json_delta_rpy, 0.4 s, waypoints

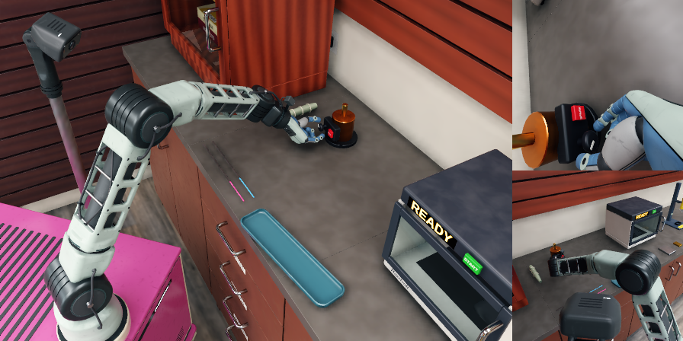R 721 560 947, 63 75 -19, 41 -53 -74, 20, tips 13 16 105, 12 62 106, 6 36 62, -8 34 55, -18 32 50. Camera 906 -639 1856, -23 71 -67, 95 30 -1

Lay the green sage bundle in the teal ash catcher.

{"arm": {"position": {"x": -16.9, "y": -11.0, "z": 8.0}, "rotation": {"roll": 2.0, "pitch": 2.3, "yaw": -3.3}, "grip": 0.31, "thumb": {"thumb_x": -0.1, "thumb_y": -3.2, "thumb_z": 0.0}, "index": {"index_x": 0.0, "index_y": 3.1, "index_z": 0.0}, "middle": {"middle_x": 0.0, "middle_y": 0.2, "middle_z": -0.3}, "ring": {"ring_x": -0.1, "ring_y": 0.3, "ring_z": 0.1}, "little": {"little_x": 0.2, "little_y": 0.0, "little_z": 0.2}}}
